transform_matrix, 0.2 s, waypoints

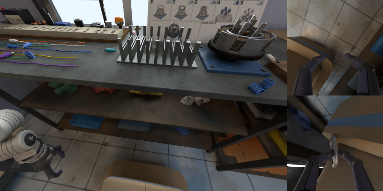R 67 -249 251, 73 55 -41, -69 58 -44, 0, tips 0 -5 145, 0 9 145. L 177 400 416, -11 0 -99, 86 51 -10, 50, tips 0 34 146, 0 -33 147. Base. Head 8 49. Camera 182 11 963, 64 9 -76, 14 -99 0
right matrix: 0.009 -0.686 0.727 0.067 -0.603 0.576 0.551 -0.249 -0.798 -0.444 -0.408 0.251; gripper: 0.000; thumb: 0.000 -0.005 0.145; index: 0.000 0.009 0.145
left matrix: -0.502 0.858 -0.110 0.177 0.863 0.505 0.000 0.400 0.056 -0.095 -0.994 0.416; gripper: 0.050; thumb: 0.000 0.034 0.146; index: 0.000 -0.033 0.147
base: 0.000 0.000 0.000
head: 0.139 0.860

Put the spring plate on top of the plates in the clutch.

right matrix: 0.011 -0.685 0.729 0.067 -0.603 0.577 0.552 -0.253 -0.798 -0.445 -0.406 0.255; thumb: 0.000 0.018 0.130; index: 0.000 -0.025 0.123
left matrix: -0.502 0.858 -0.110 0.177 0.863 0.505 0.001 0.400 0.057 -0.095 -0.994 0.416
